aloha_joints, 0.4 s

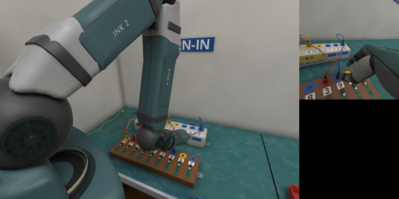R joints -1 50 145 -67 39, 462 43 99, 34 39 -86, 87 -48 12, 13, tips 15 27 124, 15 68 126, 7 43 73. Torso joints 734. Base. Camera 62 -236 508, 64 66 -39, 70 -71 -6
[-0.025, 0.866, 2.534, -1.173, 0.682, 0.14, 0.015, 0.027, 0.124, 0.015, 0.068, 0.126, 0.007, 0.043, 0.073, 0.734, 0.000, 0.000, 0.000]

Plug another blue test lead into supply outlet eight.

[-0.020, 0.806, 2.531, -1.042, 0.682, 0.14, 0.015, 0.026, 0.124, 0.015, 0.067, 0.125, 0.007, 0.044, 0.075, 0.734, 0.000, 0.000, 0.000]
